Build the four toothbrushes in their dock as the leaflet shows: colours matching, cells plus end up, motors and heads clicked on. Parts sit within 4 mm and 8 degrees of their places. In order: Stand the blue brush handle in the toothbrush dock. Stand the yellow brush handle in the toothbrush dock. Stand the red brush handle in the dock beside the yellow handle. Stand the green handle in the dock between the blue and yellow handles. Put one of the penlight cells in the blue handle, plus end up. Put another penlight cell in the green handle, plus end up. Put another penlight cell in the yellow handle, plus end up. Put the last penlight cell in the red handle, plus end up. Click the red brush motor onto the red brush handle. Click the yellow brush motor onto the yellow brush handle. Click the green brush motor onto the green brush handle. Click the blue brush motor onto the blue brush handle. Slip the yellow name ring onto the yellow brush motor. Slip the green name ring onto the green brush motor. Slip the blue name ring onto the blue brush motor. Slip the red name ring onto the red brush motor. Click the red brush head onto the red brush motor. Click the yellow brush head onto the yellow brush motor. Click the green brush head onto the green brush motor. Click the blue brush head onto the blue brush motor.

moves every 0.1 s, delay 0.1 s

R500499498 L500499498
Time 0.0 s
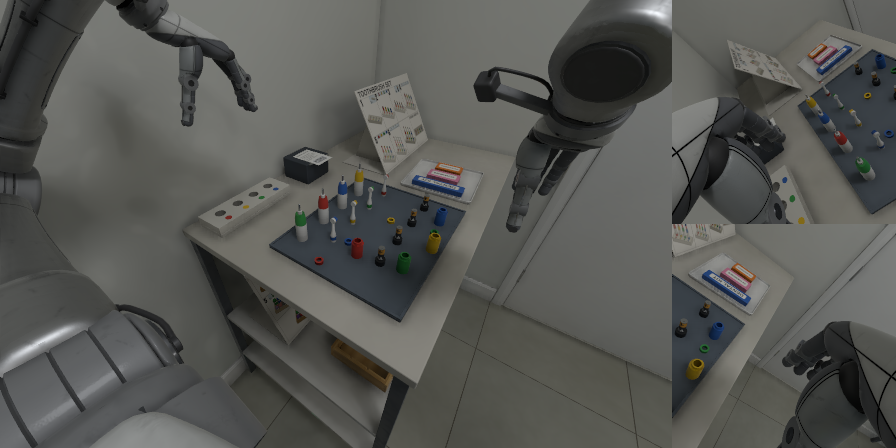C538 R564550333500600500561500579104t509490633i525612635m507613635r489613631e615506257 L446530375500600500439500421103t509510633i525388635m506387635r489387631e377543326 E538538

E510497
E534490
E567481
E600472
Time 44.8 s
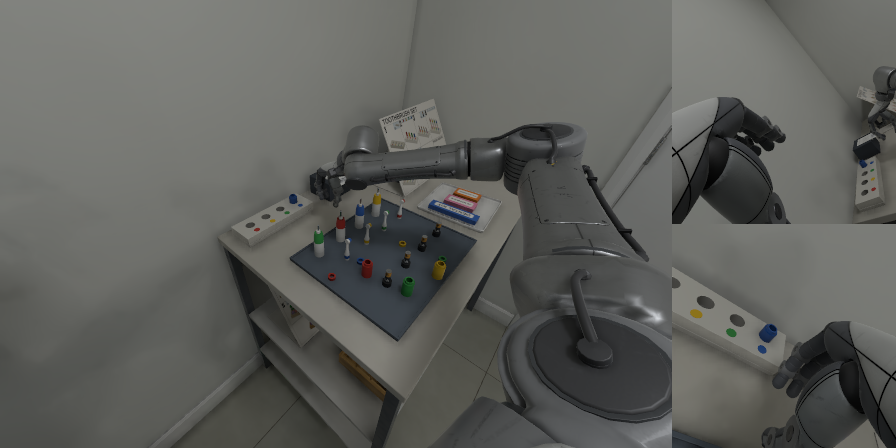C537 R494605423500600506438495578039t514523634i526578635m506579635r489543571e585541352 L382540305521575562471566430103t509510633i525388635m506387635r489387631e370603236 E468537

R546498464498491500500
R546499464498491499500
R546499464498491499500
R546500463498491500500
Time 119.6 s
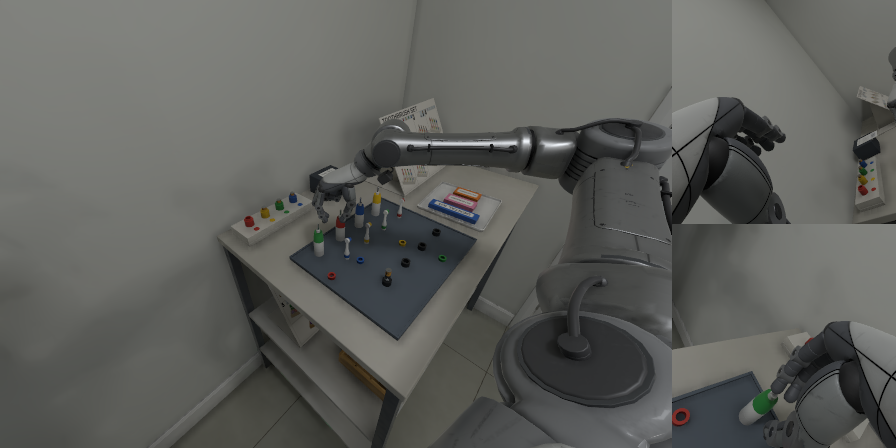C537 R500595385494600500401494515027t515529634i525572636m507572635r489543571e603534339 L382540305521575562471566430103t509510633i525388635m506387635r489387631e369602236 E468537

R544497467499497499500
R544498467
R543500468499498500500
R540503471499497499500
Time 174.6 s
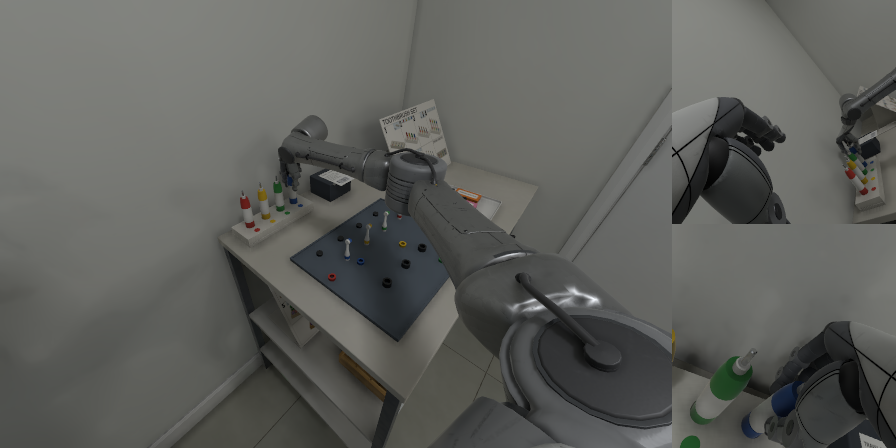C537 R460607450498600502442497581019t516533634i526568635m506568635r489547560e535557362 L382541305521575562471566430103t509510633i525388635m506387635r489387631e370603236 E468537

R501505498t499529489
R501507499t499529489
R501510499t499529489m500487495
R501512499t499528489
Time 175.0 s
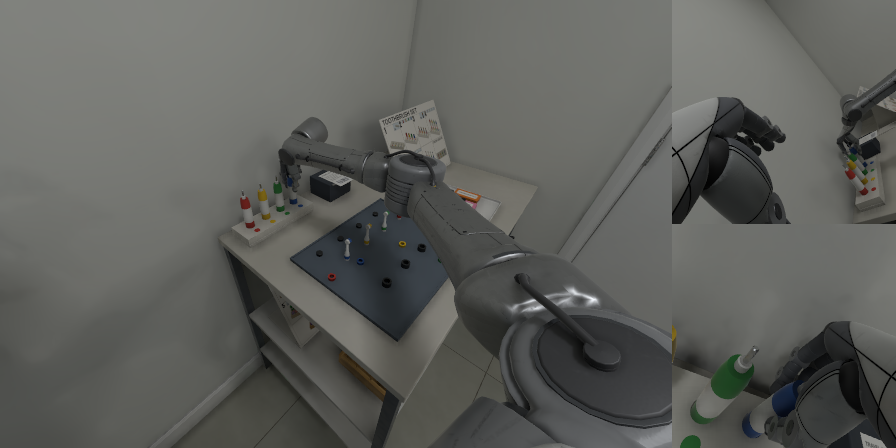C537 R460608451498600503442496581019t516533634i526568635m506567635r489547560e534558362 L382541305521575563471566430103t509510633i525388635m506387635r489387631e370603237 E468537

R501514499t499528489
R501515499t503529488i498486495m500486494
R501517498t503529489
R501517498t503529489
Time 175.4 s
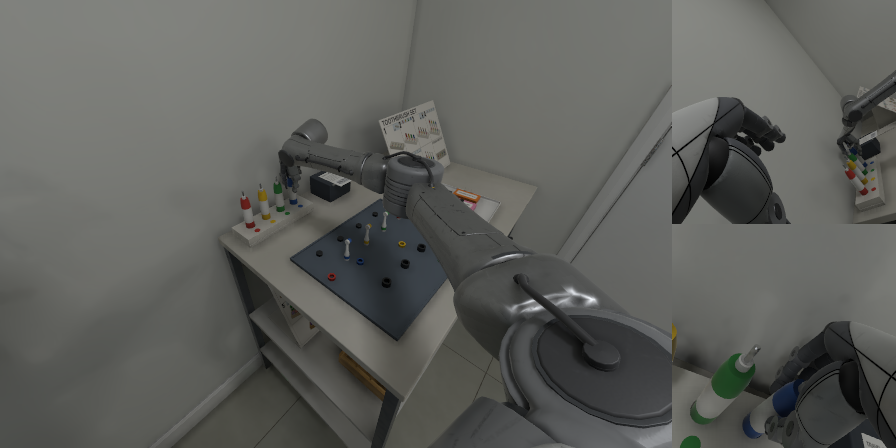C537 R459609452498600504442496581019t516533633i526568635m506567634r489547560e533559363 L382541305521575563471566430103t509510633i525388635m506387635r489387631e370603237 E468537

R501501500499500500500t503529490
Rt503529490
Rt503529489
Rt503529489
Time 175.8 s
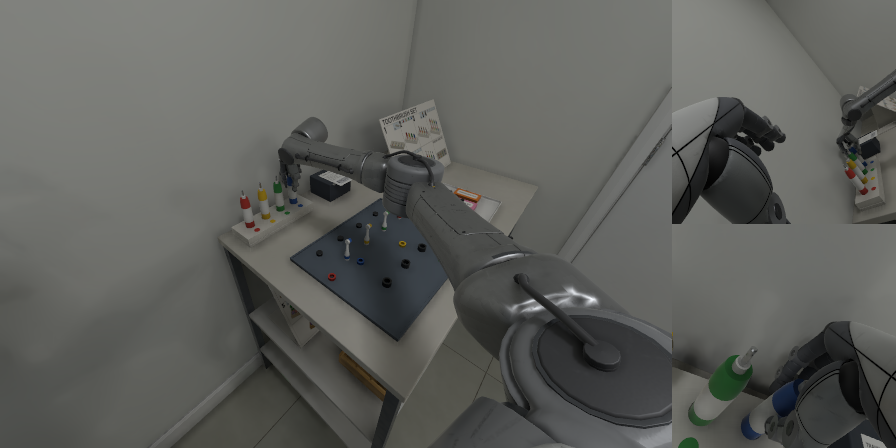C537 R460608451498600503442496582019t516533633i527568635m506568635r489547560e534558362 L382541305521575562471566430103t509510633i525388635m506387635r489387631e370603236 E468537

Rt503529489
Rt503529489
R501502498t502520494i498491498m500491497
R501501497t500505499i499498499m500498499
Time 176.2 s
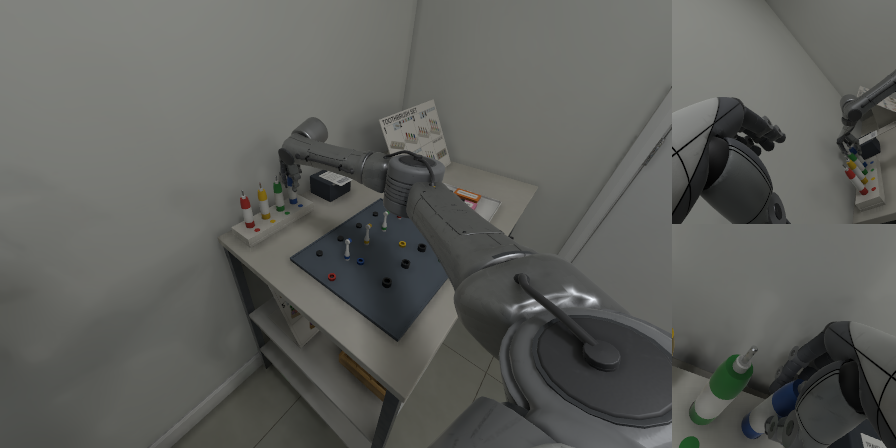C537 R460608451498600503442496581019t516533633i527568635m506568635r489547560e534558362 L382541305521575562471566430103t509510633i525388635m506387635r489387631e370603236 E468537

Rt500499500i500501500m500501500
R501500498
R501498498t500499500
R501493498i500501500m500501500
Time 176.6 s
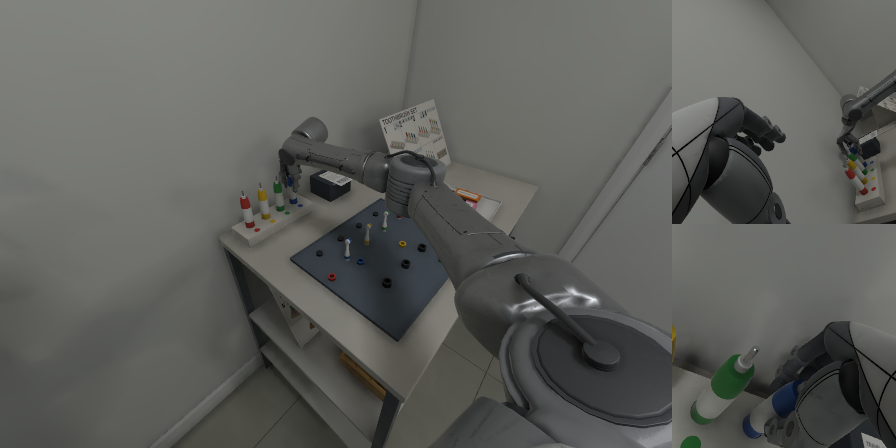C537 R460608450498600503442496581023t515531634i527570635m506570635r489547560e535558362 L382541305521575562471566430103t509510633i525388635m506387635r489387631e370603236 E468537

R501485499t500497500i500504500m500504500
R501472499500500500500t499494500i500508500m500507500r500498504
R501464498i499506500m501506500r500499506
R502462496i499503500r500499506
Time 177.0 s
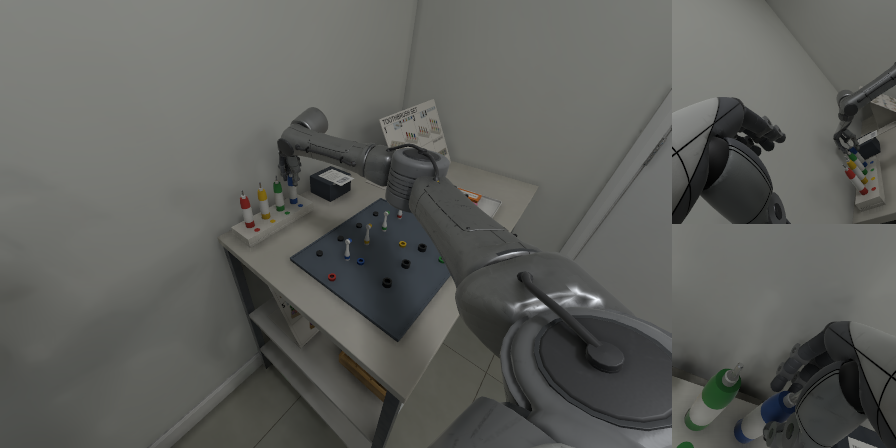C537 R460598451498600503442496582034t514526634i527576635m506576635r489545564e535553362 L382541305521575562471566430103t509510633i525388635m506387635r489387631e370603236 E468537

R507465494499501500500t500499500r500499506
R520471488499502500500r500498505
R531478482499503501500e542489501
R541483478499503501500r500499502
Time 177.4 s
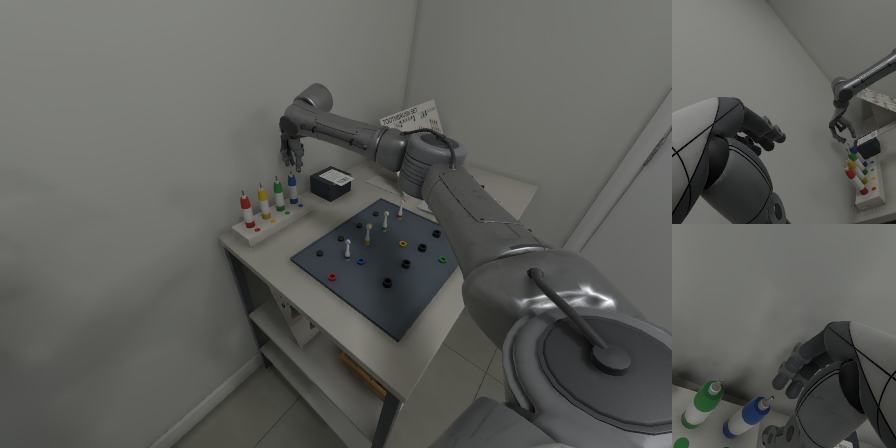C537 R467586446497600502444496583036t514525634i526577635m507577635r489544570e547547362 L382541305521575562471566430103t509510633i525388635m506387635r489387631e370603236 E468537

R545488475499503501500
R545491474499503501500
R544493474498503501500
R544495474498503501500
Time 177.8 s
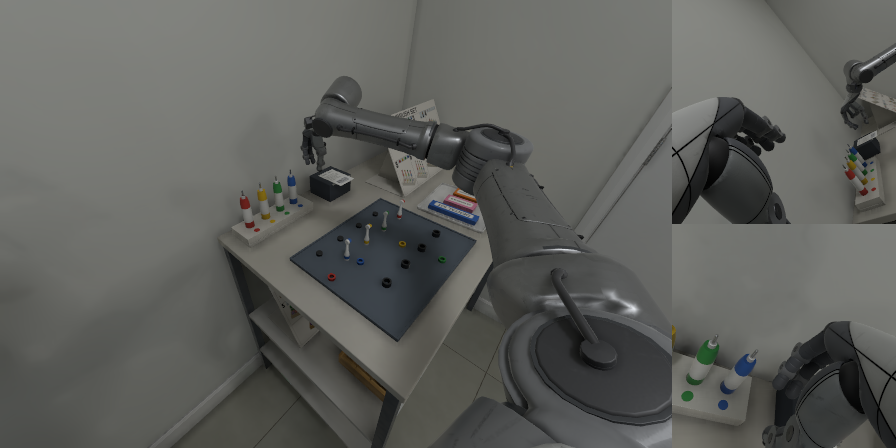C537 R485581436496600503449496586036t514525634i526577635m507577635r489543571e570545358 L382541305521575562471566430103t509510633i525388635m506387635r489387631e370603236 E468537

R542497475498503501500
R537499478498503501500
R529500483498502501500e527491486
R519502489498502500500
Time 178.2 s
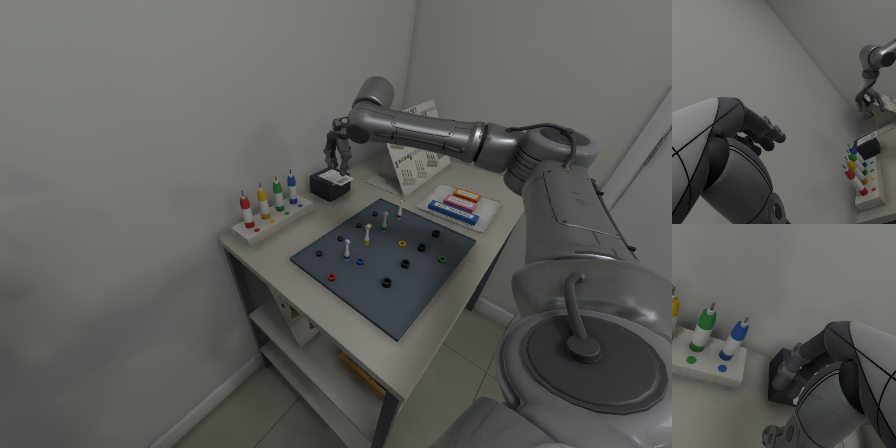C537 R500581427494600502452496588036t514525634i526577635m507577635r489543571e587542351 L382541305521575562471566430103t509510633i525388635m506387635r489387631e369603236 E468537

R510503494
hold
hold
R500498498
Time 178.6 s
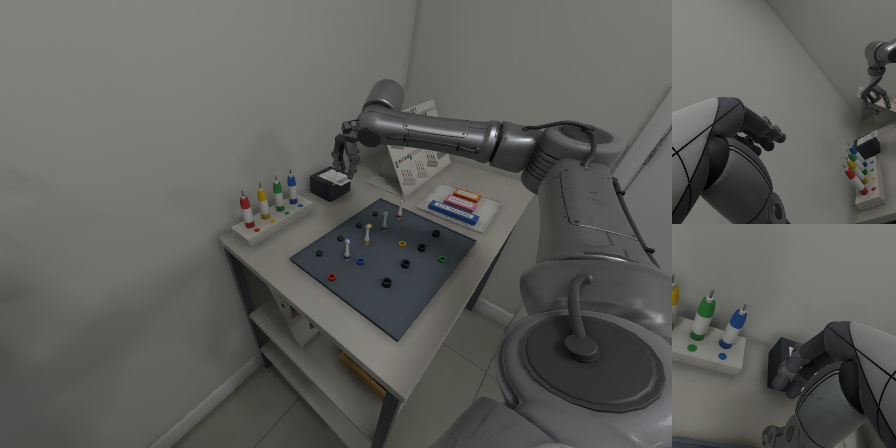C537 R503582426494600501453497588036t514525634i526577635m507577635r489543571e590541349 L382541305521575562471566430103t509510633i525388635m506387635r489387631e370603236 E468537

hold
hold
hold
R499499499
hold
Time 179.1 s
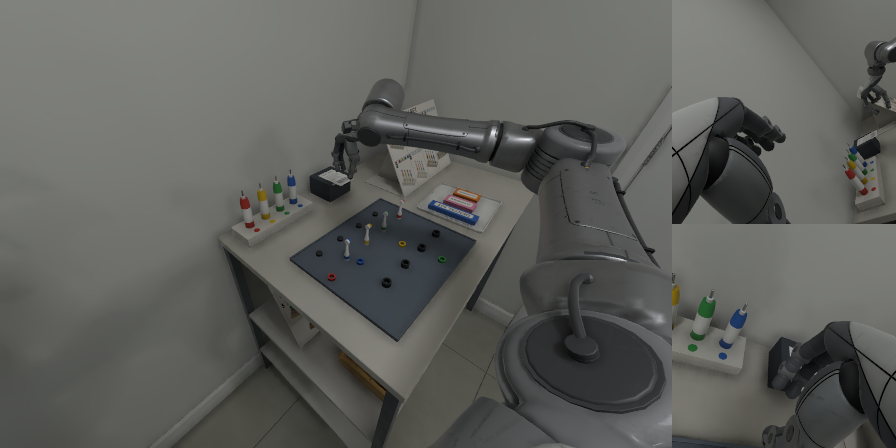C537 R503582426494600500453497588036t514525634i526577635m507577635r489543571e590541349 L382541305521575562471566430103t509510633i525388635m506387635r489387631e370603236 E468537

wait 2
Rt500498501i500503501m500498500
Rt498490502i498513503m499486491
Rt496478502i496525502m499476474
Rt496472499i495529499m500473457
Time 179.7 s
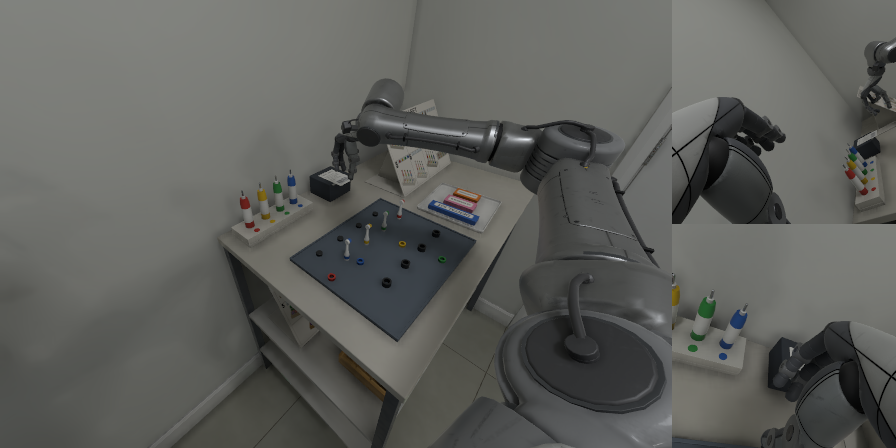C537 R503582426494600500453497588042t513519635i525585637m506568630r489543571e589541349 L382541305521575562471566430103t509510633i525388635m506387635r489387631e370603236 E468537

Rt496475497i494522497m498485460
Rm500493475
Ri495504498m501498490
Rm501500494
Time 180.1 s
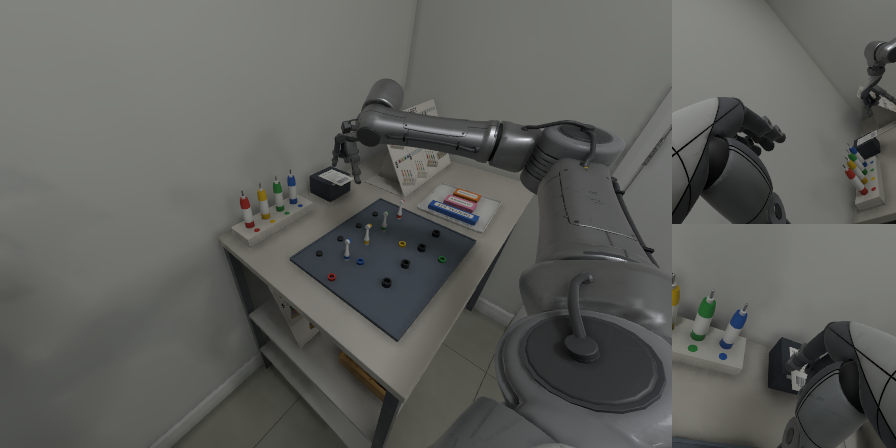C537 R503582426494600500453497588072t509490633i518610635m506546585r489543571e589541349 L382541305521575562471566430103t509510633i525388635m506387635r489387631e370603236 E468537

Rt500502501i498500500
R502500497t501506501i500498500
R505502495500501500500t502509501i500495500
R511505492t502510500i500491500
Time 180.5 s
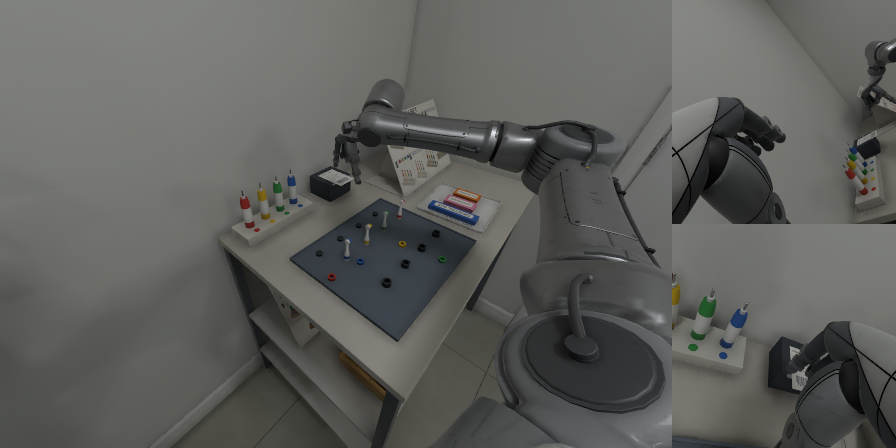C537 R504582425494600500453497588068t509493634i516607636m506547580r489543571e590541349 L382541305521575562471566430103t509510633i525388635m506387635r489387631e370603236 E468537

R516508490499502501500i500490500
R521510487499502501500t501505499i500490498
R525512486500502501500t501506499i500490494
R527515484500502501500t502509496i500490491
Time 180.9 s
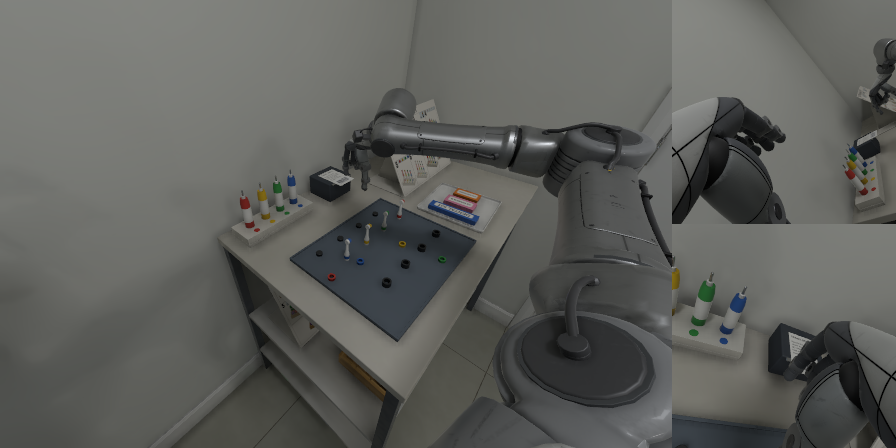C537 R512587420493600500456497590049t511504634i517592633m506547580r489543571e599539343 L382541305521575562471566430103t509510633i525388635m506387635r489387631e370603236 E468537

R529517482499502501500t502511493i500490490
R530518482499502501500t502510490i500490493
R531518482499502500500t503510492i501490497
R530518482499502500500t502510495i500497499
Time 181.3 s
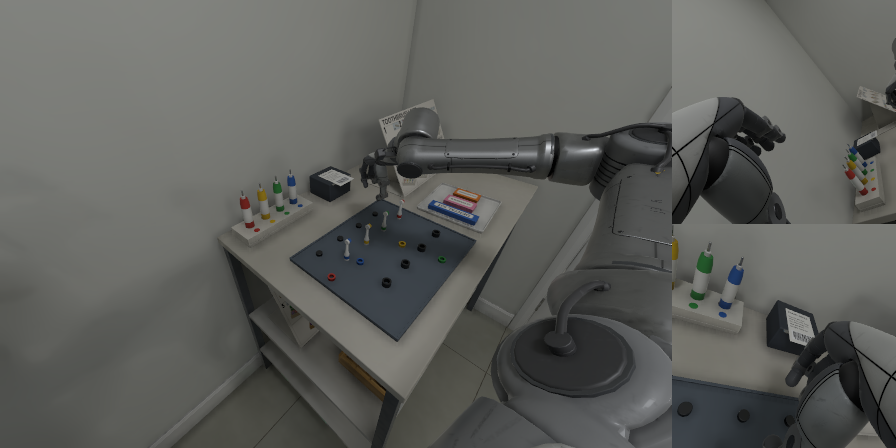C537 R525595413492600500459497591029t514518624i517579623m506547580r489543571e609535334 L382541305521575562471566430103t509510633i525388635m506387635r489387631e369603236 E468537

R530519482500502501500t502508498i501496500
R529520482500502501500t501506499i500497500
R528521482499502501500t500500502i500499500
R527522484499502501500t499500501i501493498m500500498r500500499
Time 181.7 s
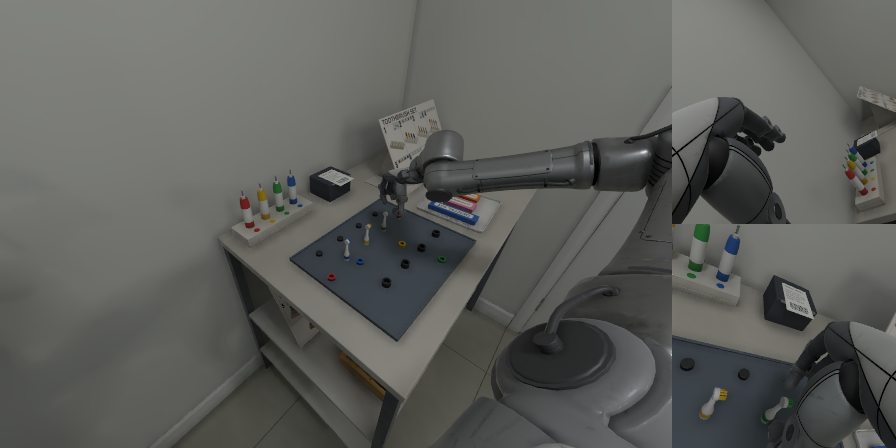C537 R536603407491600500462497592020t516525622i517575623m506547580r489543571e614531327 L382541305521575562471566430103t509510633i525388635m506387635r489387631e369603236 E468537

R525524485499502501500t500499500i500499500m501500500r500500501
R519524488499502501500t500502499m500500501
R513524491t501503499m500500501r500500501
R507522495500501500500
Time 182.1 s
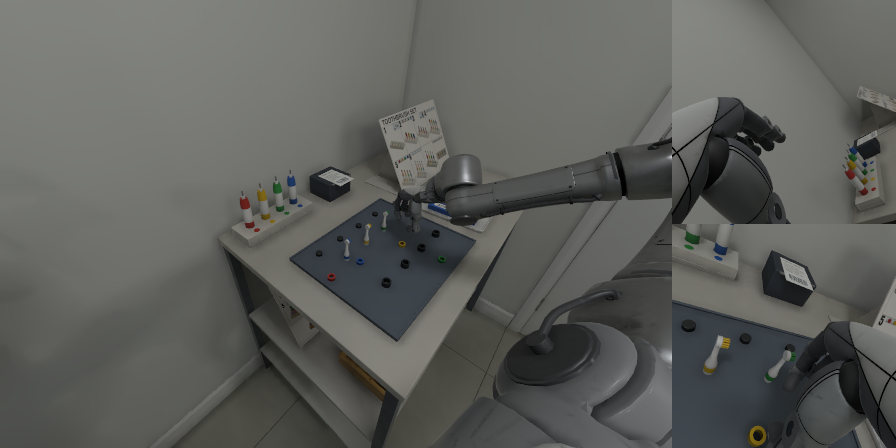C537 R546614402490599499464497593019t516526622i517574623m507547580r489543572e618528321 L382541305521575562471566430103t509510633i525388635m506387635r489387631e369603236 E468537

R503520497
R501516498500501500500
R500510498
R500505498
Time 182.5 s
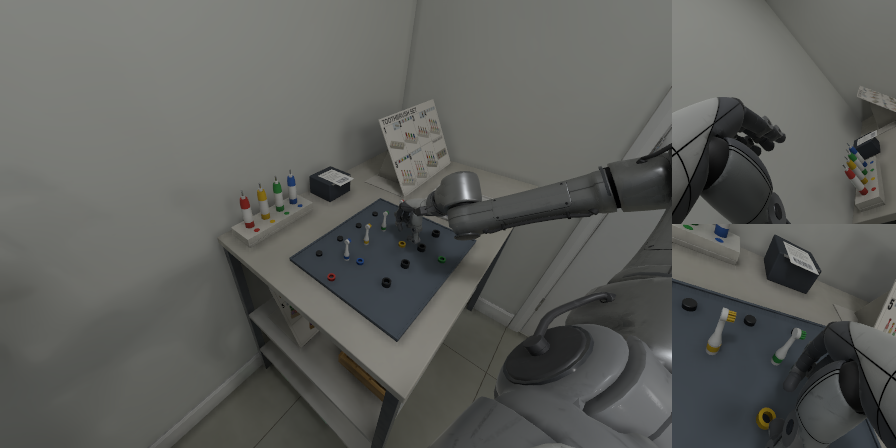C537 R547621401490599499465498594017t516527622i517574623m507547580r489543572e618531322 L382541305521575562471566430103t509510633i525388635m506387635r489387631e369603236 E468537

hold
hold
R500503499
R500508499
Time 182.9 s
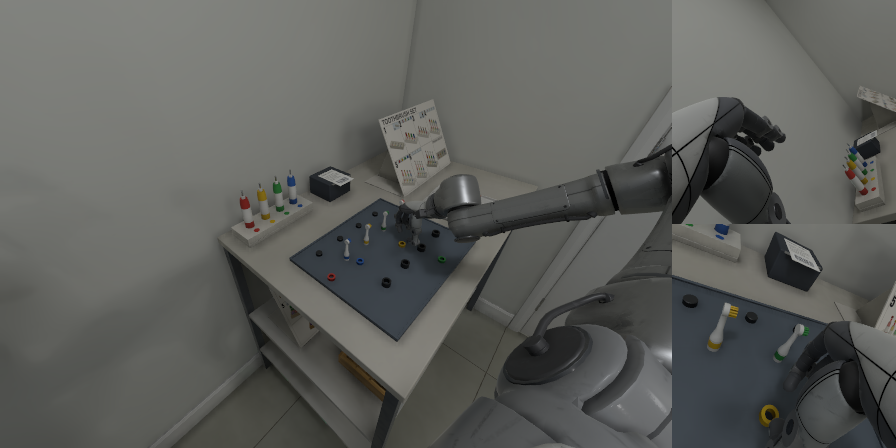C537 R547623401490599499465498594017t516527622i517574623m507547580r489543572e618533323 L382541305521575562471566430103t509510633i525388635m506387635r489387631e369603236 E468537

R500514499
R500517499
R499514499
R499507499
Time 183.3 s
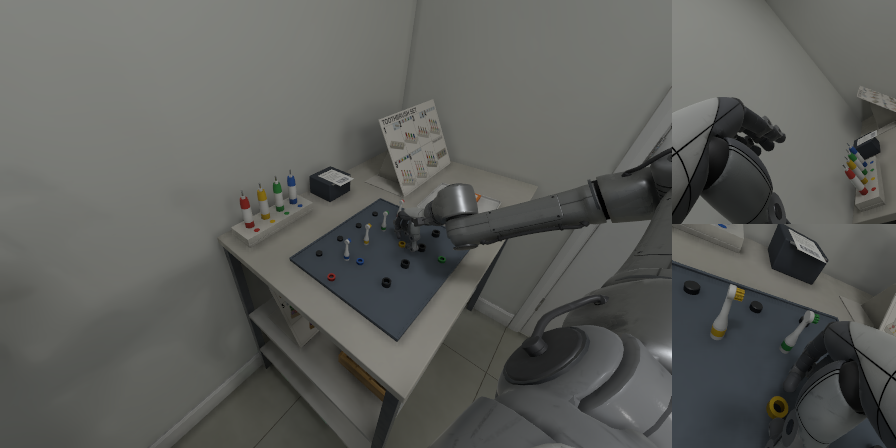C537 R547629401490599499465498594017t516527622i517574623m507547580r489543572e618538324 L382541305521575562471566430103t509510633i525388635m506387635r489387631e369603236 E468537

R500503498
R500500498501500500500
hold
hold
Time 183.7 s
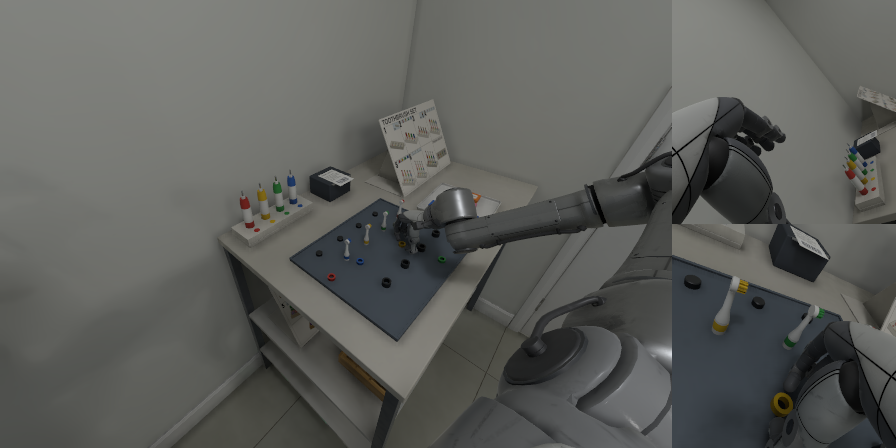C537 R547630401490599499465497594017t516528622i517574623m507547580r489543572e618538325 L382541305521575562471566430103t509510633i525388635m506387635r489387631e369603236 E468537

Rt500501500i500499500
R500500498t501504500i501495500
hold
Ri501495500
Rt500504500i500495500
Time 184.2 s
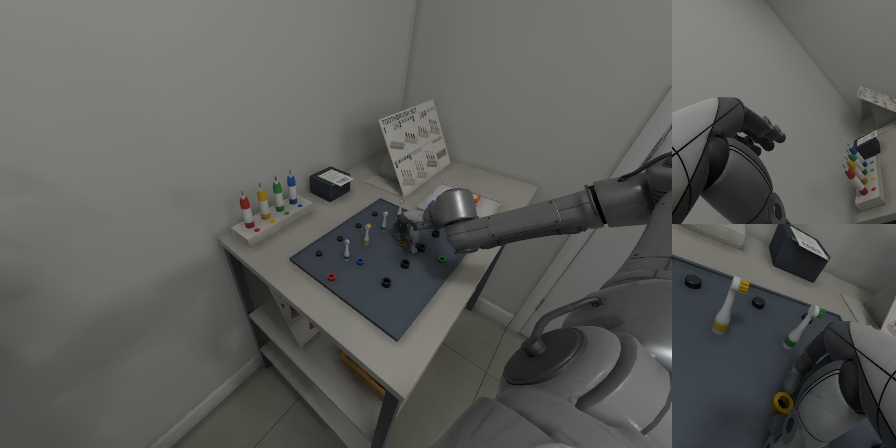C537 R547631401490599499465497594012t516531622i518570623m507547580r489543572e618539325 L382541305521575562471566430103t509510633i525388635m506387635r489387631e369603236 E468537

Rt501504500
Ri500495500
Rt501504500i501495500
Rt500499500i500499499
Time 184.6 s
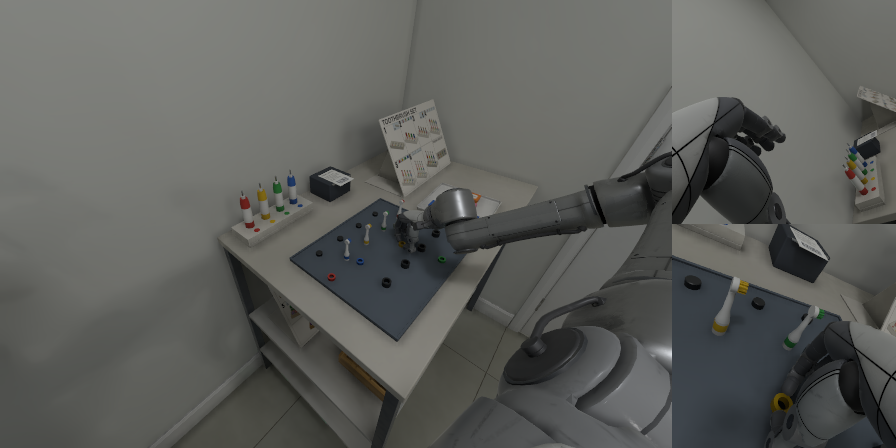C537 R547630401490599500465497594007t517534622i518568624m507547580r489543572e618538324 L382541305521575562471566430103t509510633i525388635m506387635r489387631e369603236 E468537

Rt500502499i501497498m500500499r500500498
Rm500500497r500500497
R500499498t500503500m500500496r500500497
R500497498i500498500r500500497
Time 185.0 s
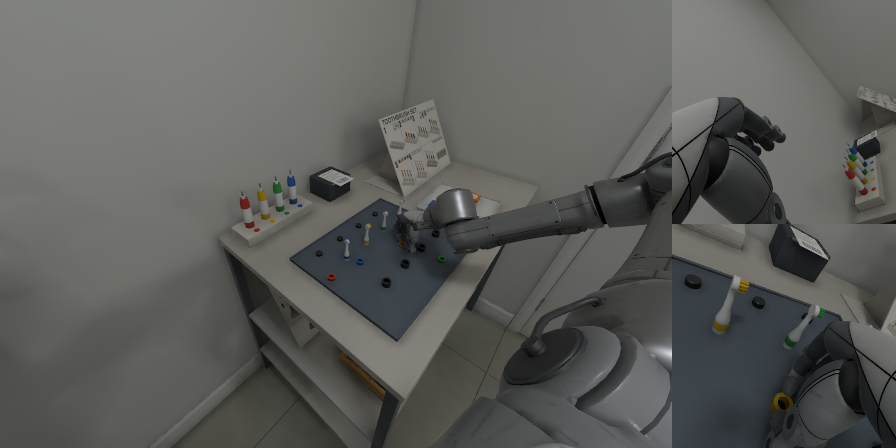C537 R547631401490599499465497594007t517534621i519567623m507547578r489543570e618539324 L382541305521575562471566430103t509510633i525388635m506387635r489387631e369603236 E468537

R500495499m500500497r500501497
R500492499
R499488499
R498480499
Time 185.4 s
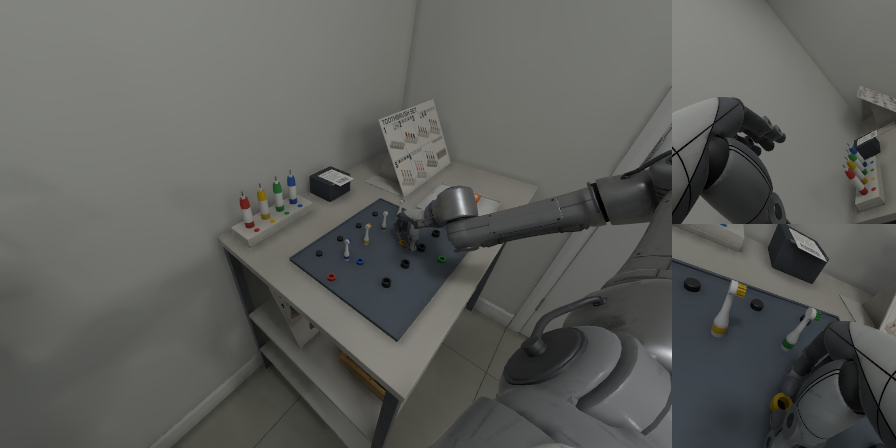C537 R547628401490599499465497594006t517535622i518567624m507547574r489544566e618536324 L382541305521575562471566430103t509510633i525388635m506387635r489387631e369603236 E468537

R496473500
R486471502
R475473504
R469478506e489506515
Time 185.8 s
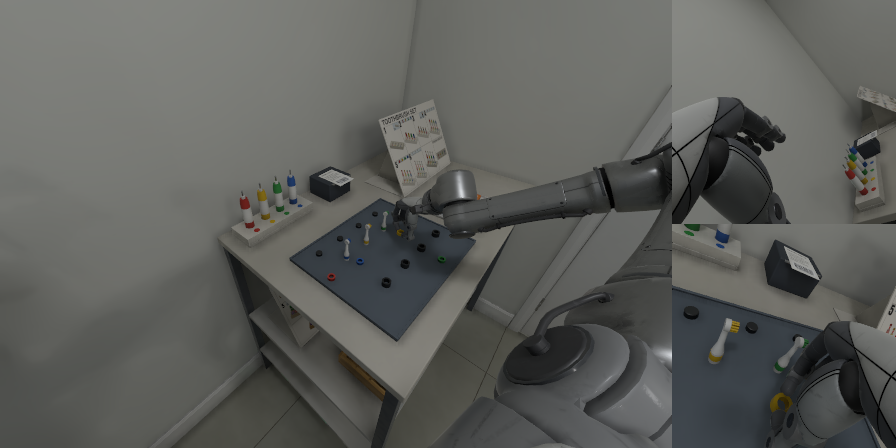C537 R541617403490599500465497594006t517535622i518567624m507547574r489544566e617533325 L382541305521575562471566430103t509510633i525388635m506387635r489387631e369603236 E468537

R466481507e486511519
R465482508
R465483507
R464483508
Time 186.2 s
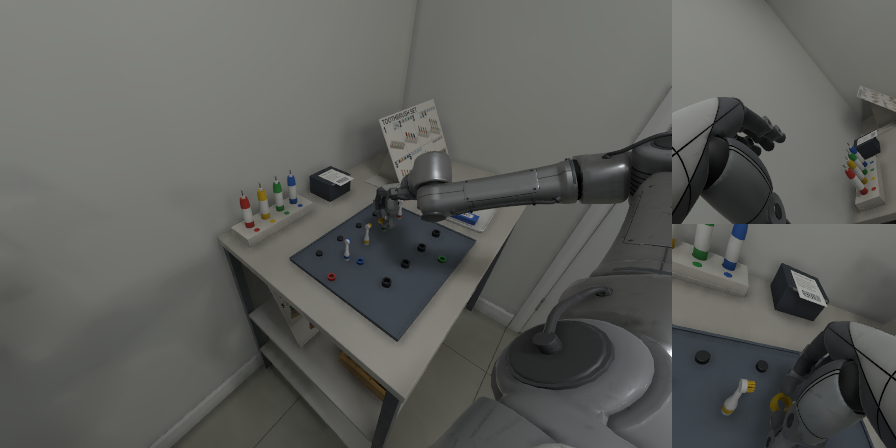C537 R526610406490599499465497594006t517535622i518567624m507547574r489544566e611538332 L382541305521575562471566430103t509510633i525388635m506387635r489387631e369603236 E468537

R464485508
R464485508
R464485508
R464486507
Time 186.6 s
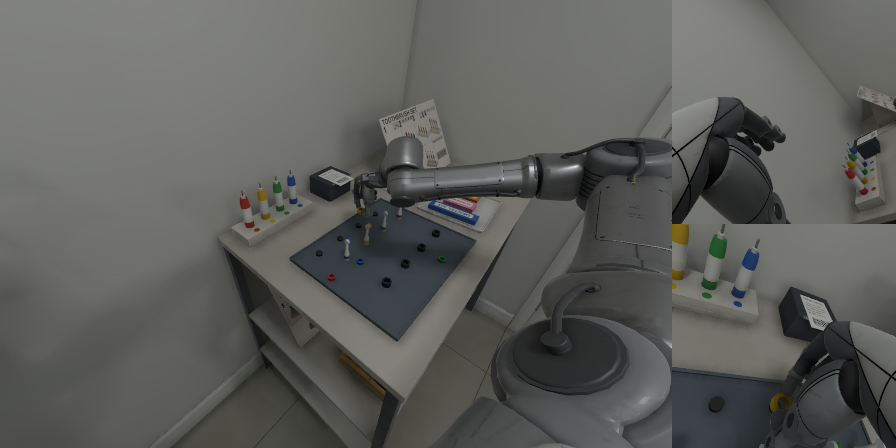C537 R511604410490599499465497594006t517535622i518567624m507547574r489544566e602544341 L382541305521575562471566430103t509510633i525388635m506387635r489387631e369603236 E468537

R464486507
R464486508
R464487508
R463487508t501503499m500500499r500500499
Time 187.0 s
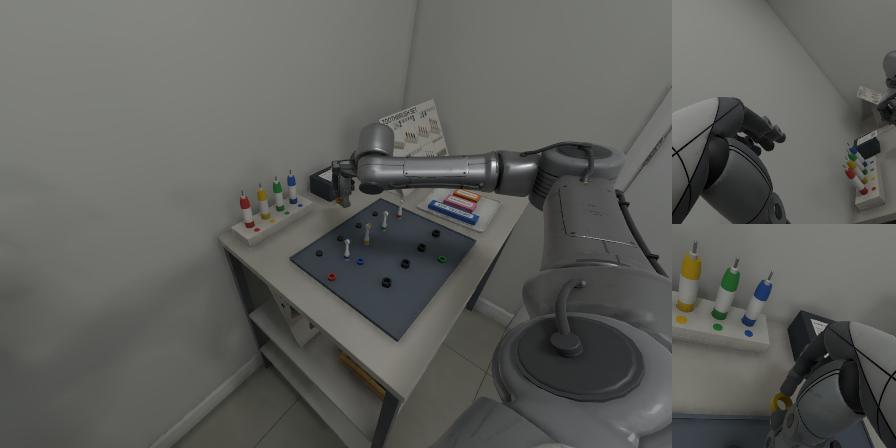C537 R496598414490599499465497594006t517535622i518567624m507547574r489544566e590548349 L382541305521575562471566430103t509510633i525388635m506387635r489387631e369603236 E468537

R463487508
R463488507
R464488507e464501515
R464488508
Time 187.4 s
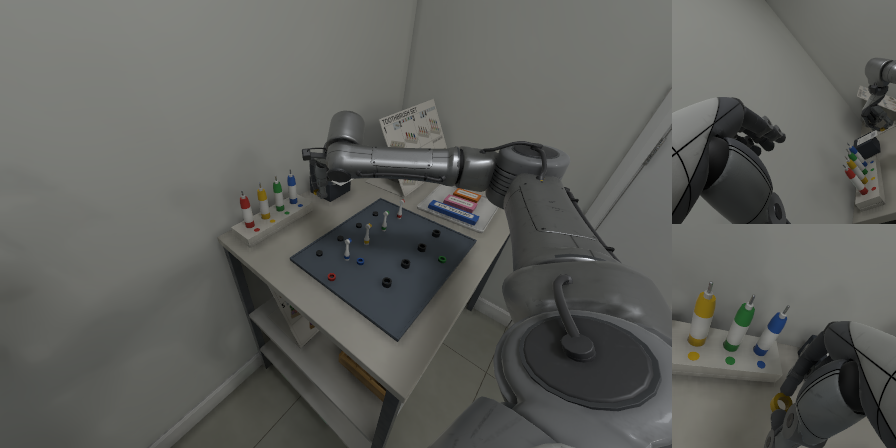C537 R480594418490599499465498594006t517535622i518567624m507547574r489544565e576550356 L382541305521575562471566430103t509510633i525388635m506387635r489387631e370603236 E468537

R464488508
R463490508
R463490508
R463490508
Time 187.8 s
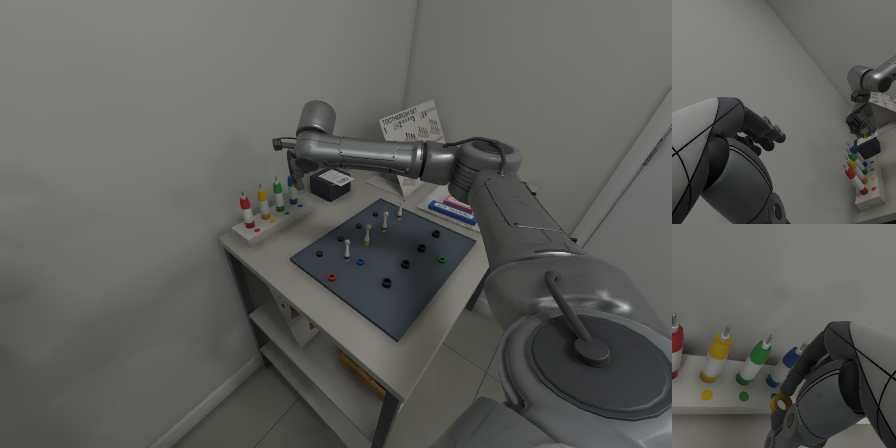C537 R466590421490599499465498594006t517535622i518567624m507547574r489544565e564551360 L382541305521575562471566430103t509510633i525388635m506387635r489387631e370603236 E468537

R463490508
R464492508
R464494508
R467499507
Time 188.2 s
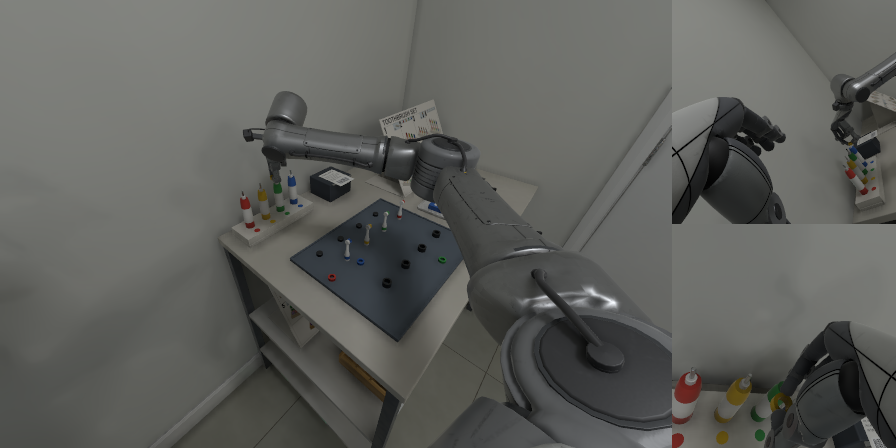C537 R448587426490600499465498594006t517535622i518567624m507547574r489544565e542550362 L382541305521575562471566430103t509510633i525388635m506387635r489387631e370603236 E468537

R472503506
R484508504
R494510501
R500507499
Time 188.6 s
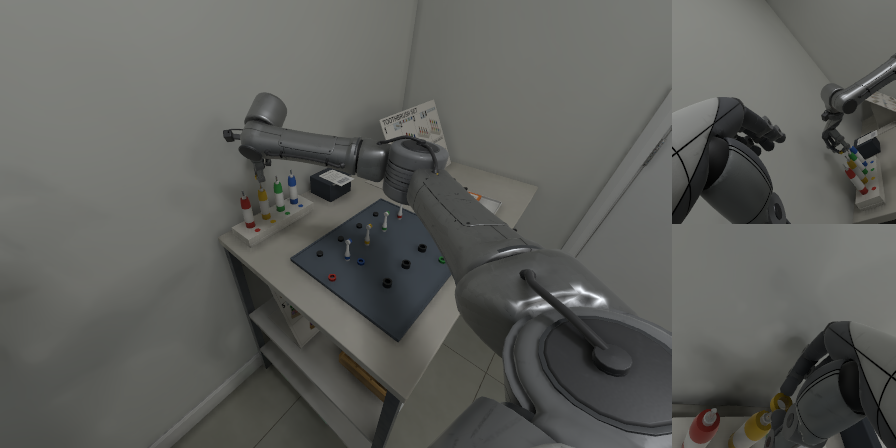C537 R440590428490600499465498594006t517535622i518567624m507547574r489544565e533552362 L382541305521575562471566430103t509510633i525388635m506387635r489387631e370603236 E468537

R502502499
hold
hold
hold
hold
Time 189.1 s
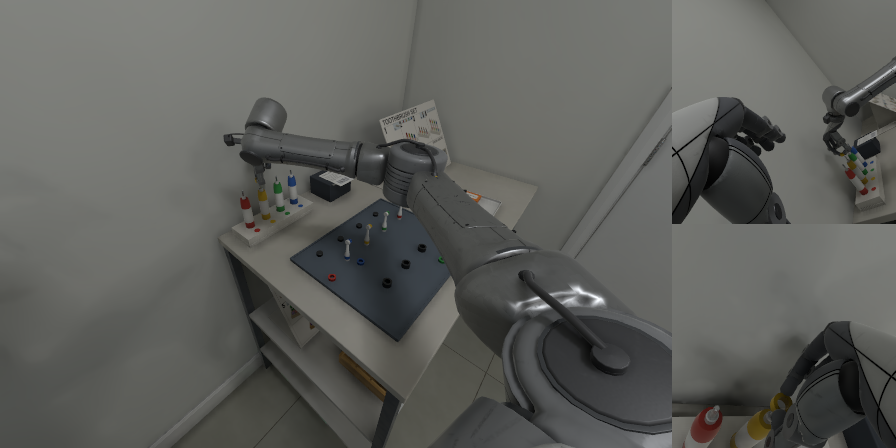C537 R440591428490599499465497594006t517535622i518567624m507547574r489544565e533553362 L382541305521575562471566430103t509510633i525388635m506387635r489387631e370603236 E468537

R502499499
hold
R502499499
Re497498500
hold
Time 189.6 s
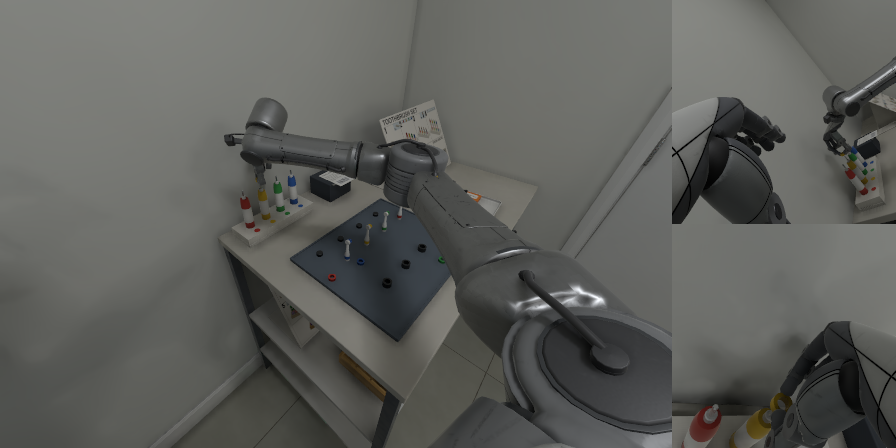C537 R441591428490599499465497594006t517535622i518567624m507547574r489544565e534552362 L382541305521575562471566430103t509510633i525388635m506387635r489387631e370603236 E468537

hold
R500499499499500500500
R500501500498500499500
R501503500
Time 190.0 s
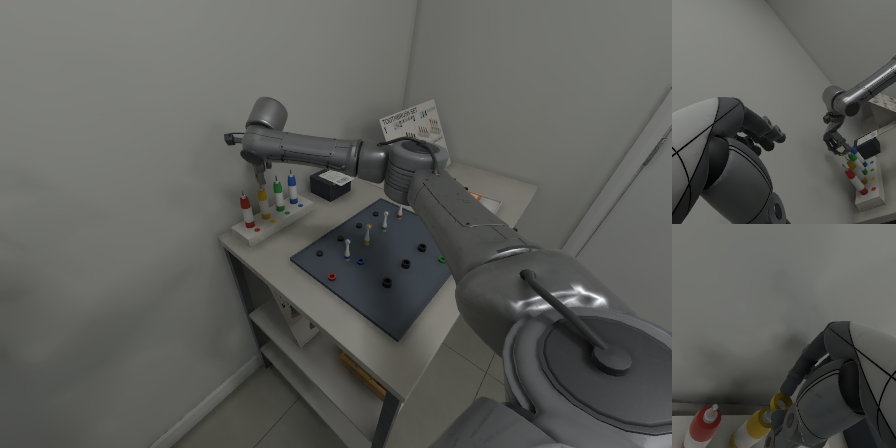C537 R440591428490599498465498594006t517535622i518567624m507547574r489544565e534552362 L382541305521575562471566430103t509510633i525388635m506387635r489387631e370603236 E468537

R501504500499500499500
R502505499
R501504499
R501505499
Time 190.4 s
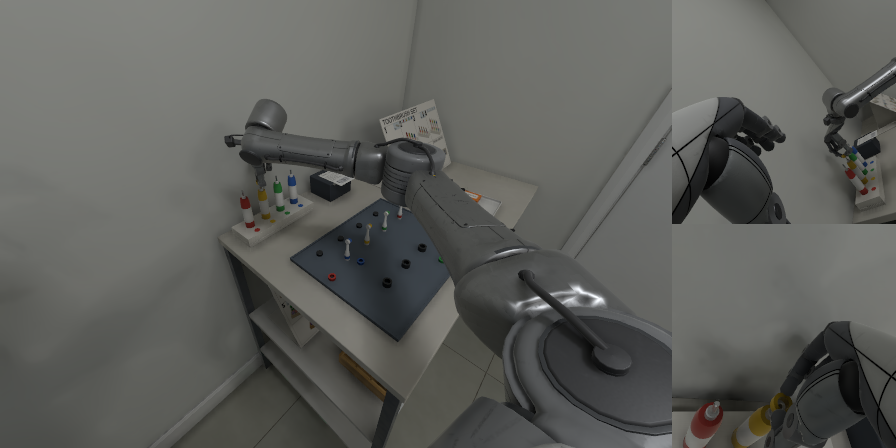C537 R441593428491600497465500594006t517535622i518567624m507547574r489544565e532552362 L382541305521575562471566430103t509510633i525388635m506387635r489387631e370603236 E468537

R501505499
R501505499
R501505499
R501505499
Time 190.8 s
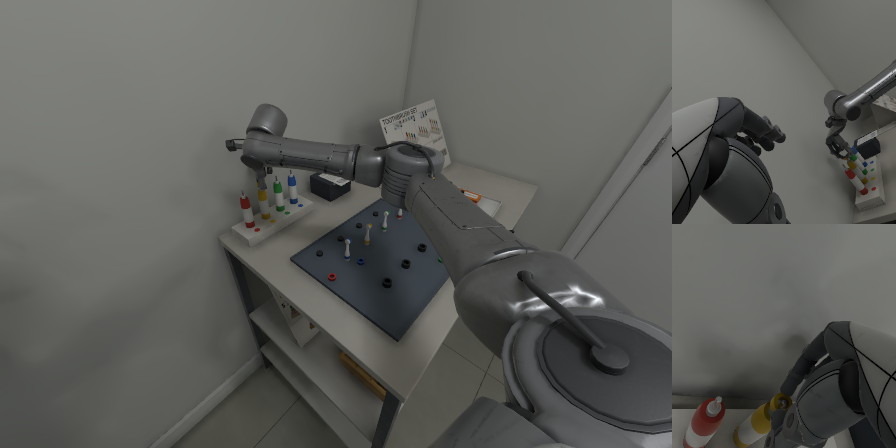C537 R440595428491600497465500594006t517535622i518567624m507547574r489544565e532553362 L382541305521575562471566430103t509510633i525388635m506387635r489387631e370603236 E468537

R501505499
R501505499
R501505498
R501503498
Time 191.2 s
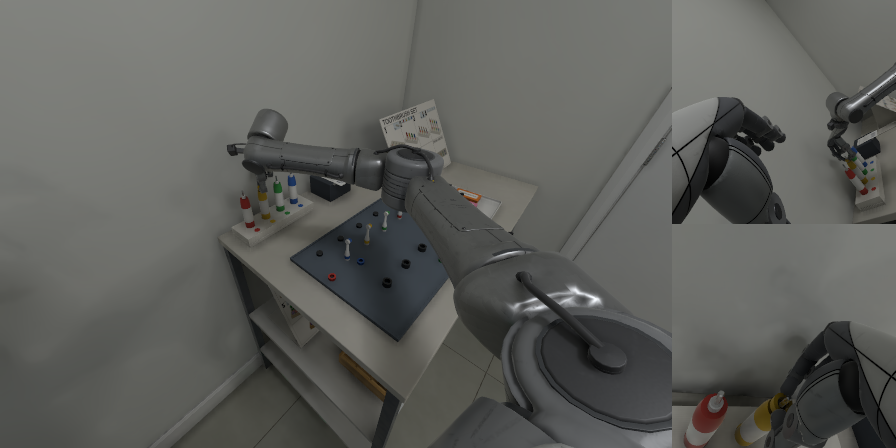C537 R441598428491600497465500594006t517535622i518567624m507547574r489544565e533555362 L382541305521575562471566430103t509510633i525388635m506387635r489387631e370603236 E468537

hold
hold
hold
R501498499t500501500i500499500
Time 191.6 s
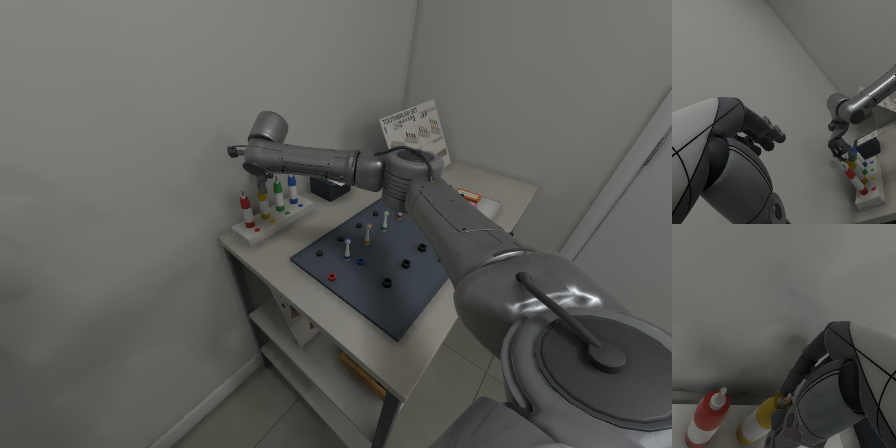C537 R441599428491600497465500594006t517535622i518567624m507547574r489544565e533556362 L382541305521575562471566430103t509510633i525388635m506387635r489387631e370603236 E468537

Rt500499500i500501500
hold
Rt500499500i500501500
Rt500499500i500501500
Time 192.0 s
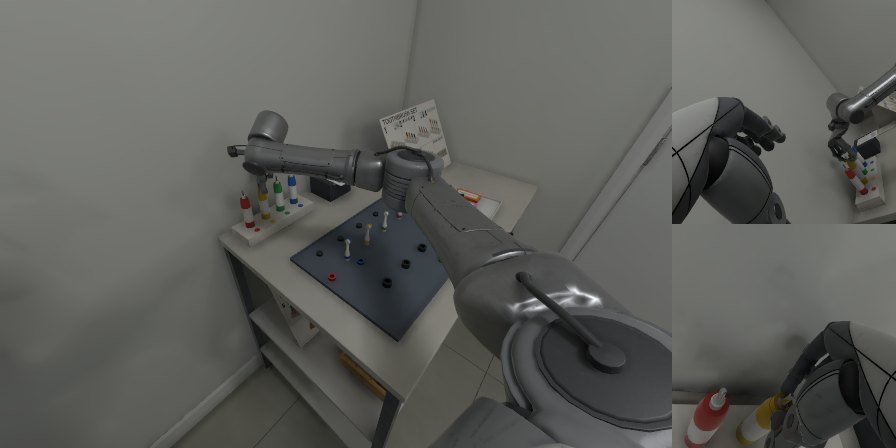C537 R441599428491600497465500594008t517534622i518569624m507547574r489544565e533555362 L382541305521575562471566430103t509510633i525388635m506387635r489387631e370603236 E468537

Rt500497500i500503500
R501498499t499494500i499506500m500500502r500500502
R501493499i499505500m500500504r500499504
R501486499m500500505r500499504
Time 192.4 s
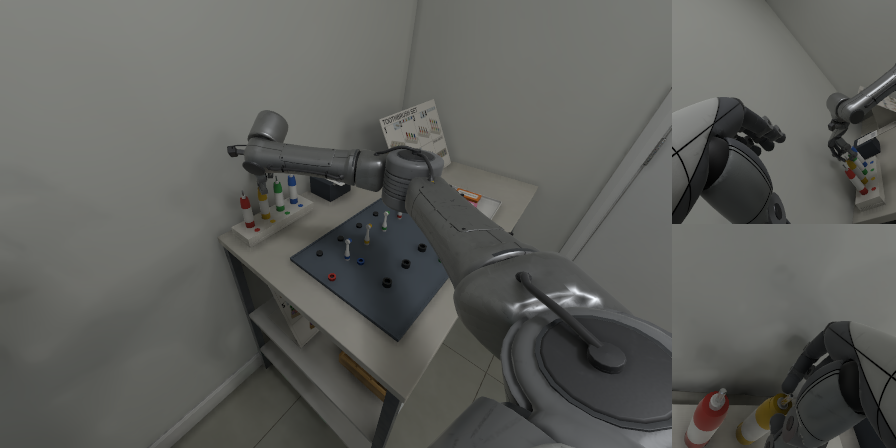C537 R441598428491600497465500594015t516529622i518574624m507547575r489544567e533555362 L382541305521575562471566430103t509510633i525388635m506387635r489387631e370603236 E468537

R506481497500502500500m500500504r500500503
R513481494500505500500t500499500m500500503r500500502
R528487490500508500500e523493502
R541494486500510500500r500500501e537496501
